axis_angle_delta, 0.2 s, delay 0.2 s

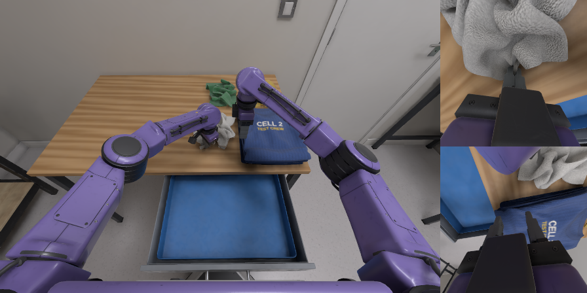R 603 -88 982, 0 0 -100, 100 0 0, 50. L 648 63 836, 13 10 -99, -77 -62 -16, 5. Base. Head 0 52. Camera 124 0 1487, 62 0 -79, 0 -100 0

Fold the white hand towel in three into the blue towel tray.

right position: 0.1 0.0 -0.1; rotation: 0.12 0.99 0.03 0.1
left position: -0.2 0.1 0.5; rotation: -0.29 0.41 -0.86 1.8; gripper: 0.0
base: 0.0 0.0 0.0
